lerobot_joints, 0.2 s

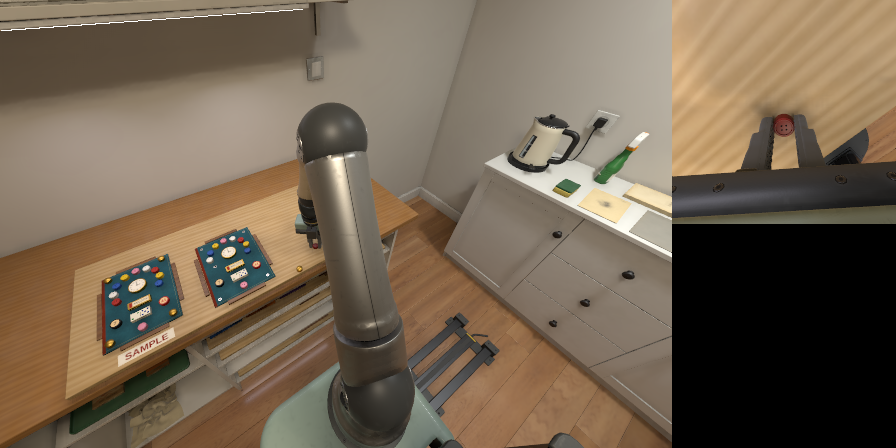R joints 17 34 0 111 0 35 22, 497 -141 31, -1 0 -100, -63 -78 0, 20. Torso joints 486. Base. Camera 0 105 699, 58 -39 -72, -56 -83 0
{"j1.pos": 17.0, "j2.pos": 34.2, "j3.pos": -0.2, "j4.pos": 111.2, "j5.pos": 0.2, "j6.pos": 35.0, "j7.pos": 21.9, "grip.pos": 18, "t1.pos": 486.2, "forward.pos": 0.0, "left.pos": 0.0, "turn_left.pos": 0.0}

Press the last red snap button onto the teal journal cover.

{"j1.pos": 16.8, "j2.pos": 32.0, "j3.pos": -0.3, "j4.pos": 111.0, "j5.pos": 0.2, "j6.pos": 37.4, "j7.pos": 22.0, "grip.pos": 0, "t1.pos": 486.3, "forward.pos": 0.0, "left.pos": 0.0, "turn_left.pos": 0.0}
